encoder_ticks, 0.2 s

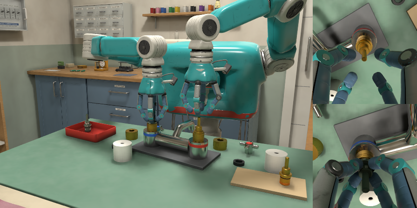R joints 97 39 -74 91 -81 91 -122, 475 -86 99, 0 0 -100, 97 25 0, 15, tips 0 -13 124, 16 0 123, 0 16 124, -15 0 124. L joints 130 31 -120 75 -40 69 140, 515 70 149, 1 0 -100, -4 100 0, 37, tips 0 26 123, 25 0 123, 0 -24 123, -24 0 123. Torso joints 341. Base. Camera 1262 229 338, -91 -35 -23, -36 93 0
3153,2495,1203,3085,1124,3080,657,15,0,-13,124,16,0,123,0,16,124,-15,0,124,3528,2396,680,2902,1598,2834,3640,37,0,26,123,25,0,123,0,-24,123,-24,0,123,341,0,0,2048

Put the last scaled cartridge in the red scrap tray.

3153,2494,1203,3083,1125,3079,656,1,0,-13,123,10,0,123,0,15,123,-14,0,123,3534,2423,680,2886,1600,2867,3615,40,0,27,123,27,0,123,0,-27,123,-27,0,123,340,0,0,2048
